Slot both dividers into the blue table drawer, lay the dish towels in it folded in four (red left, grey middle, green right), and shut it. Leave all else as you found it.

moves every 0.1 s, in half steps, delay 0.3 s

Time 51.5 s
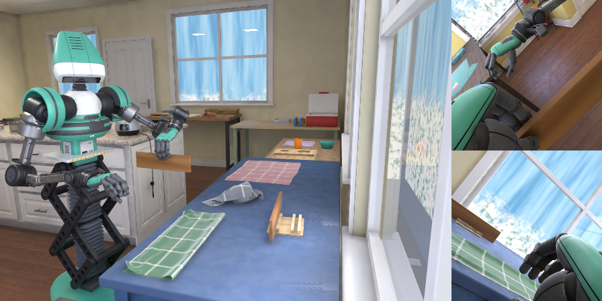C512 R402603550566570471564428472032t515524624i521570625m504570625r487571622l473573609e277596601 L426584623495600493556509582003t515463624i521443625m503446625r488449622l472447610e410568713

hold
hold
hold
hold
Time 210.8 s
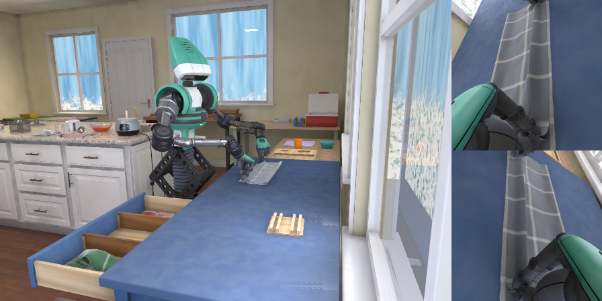C512 R521622671500600500569500573000t514539625i524545624m506548626r490543556l478542551e426563628 L550622757501600500488500599000t516463625i524452625m506453625r490457556l478458551e496571846

R497500487t500466501i502540502m500538501r500499506l501497506 L503500513t498521500i500474501m501471501r500502506l501503506
R497498487t501460500i500542500m500534499r500498508l501498507 L505498513t497526500i499473500m499474501l501502507
R496498491t500470499i498524498m499524498 L504498511t499523501i499478499m498480500r500500502
R496498491t500489498i498511498m500511498 L504498509t500509499i499491499m498492499r500500502
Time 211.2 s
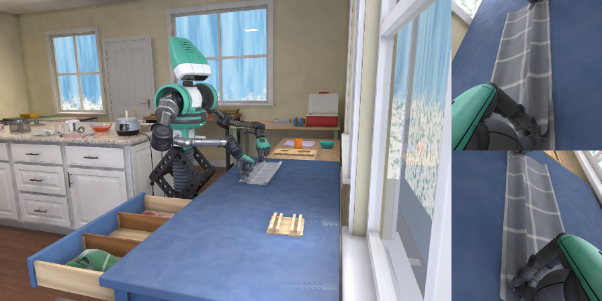C512 R520622670500600500569500573000t514540624i524550625m506553626r490542558l478541552e426563627 L550622759500600500488500599000t517462624i525449626m508450624r490458558l478459552e495570846

R496498491m500505500l500500501 L504498509t500501500m499497500r500500502
R496498489i500502500 L504498509r500500502l500500501
R496494491 L502494509r500500502
R496482491 L502482511
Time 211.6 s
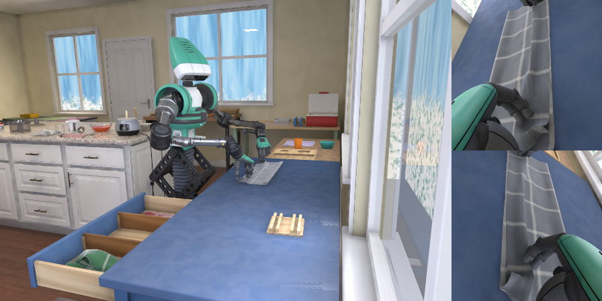C512 R520622667500600500569500573072t515503624i524589625m506590625r490540566l479539559e425561627 L551622761501600500488500599049t515486624i524421625m506421625r490459563l479461559e495569848

R496466489 L503464513
R498442491 L505438513
R504426501500498500500 L507420514
R524440530502490500500 L509432516500490500500
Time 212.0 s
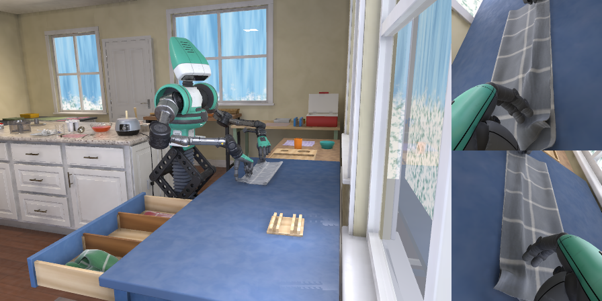C512 R519620665500600500569500573072t515503624i524590625m506591625r490540566l478539559e424560626 L552620763501600500488500599049t515485624i523421625m506421625r490459565l478461560e495567849

R545466562502482500500 L510454519500480502500
R558488581502476500500e588552528 L512470519500476502500
R563498586500476500500 L514476520500476500500
R562502588500476498500 L512480519500476500500
